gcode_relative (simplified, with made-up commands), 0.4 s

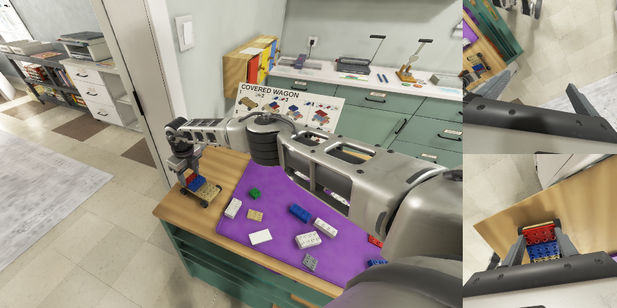R 574 -71 56, 1 0 -100, 53 -85 1, 56. L 359 291 422, 0 0 -100, 0 100 0, 110. Base. Head -24 42. Camera 116 -34 561, 68 -30 -67, -41 -91 0

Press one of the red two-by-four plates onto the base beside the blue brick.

T1 G91 G1 X-2.9 Y-1.1 Z-14.1 A-0.2 B0.6 C0.1 S46.3
